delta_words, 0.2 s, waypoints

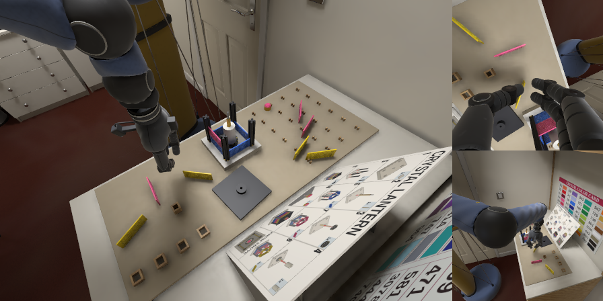R -188 458 343, -4 99 13, -11 -14 98, 13, tips 0 -18 176, 15 17 178, -15 17 178. Base. Camera 1472, -6 79 61, 100 7 0

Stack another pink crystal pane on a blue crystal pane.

R left 18 down 10 near 18 tipaway 5 cw 18 tipleft 6 close 1t500500500i500499500m500500500
